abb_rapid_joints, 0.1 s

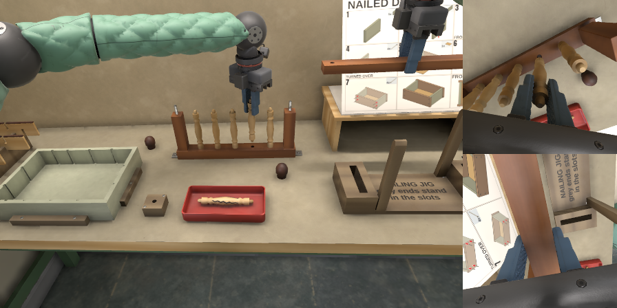R joints 105 52 -88 75 96 -106 -76, 877 -469 1099, 1 0 -100, -99 -17 -1, 33. L joints 107 7 -107 67 111 -84 26, 896 -115 958, 0 0 -100, -51 -86 0, 17. Torso joints 511. Camera 155 -271 1360, 77 24 -59, 24 -97 -7
T_ROB_R: MoveAbsJ [105.5,51.7,-87.6,75.0,96.0,-105.8,-75.5], vmax, fine, tool0;
T_ROB_R: g_MoveTo 33.4;
T_ROB_L: MoveAbsJ [107.2,6.8,-107.2,67.2,111.5,-83.8,26.0], vmax, fine, tool0;
T_ROB_L: g_MoveTo 17.5;
Set_torso [510.5];

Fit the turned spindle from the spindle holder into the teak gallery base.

T_ROB_R: MoveAbsJ [105.5,51.8,-87.6,75.1,96.0,-105.8,-75.5], vmax, fine, tool0;
T_ROB_R: g_MoveTo 20.1;
T_ROB_L: MoveAbsJ [107.1,6.8,-108.1,67.6,111.6,-82.6,26.1], vmax, fine, tool0;
T_ROB_L: g_MoveTo 7.8;
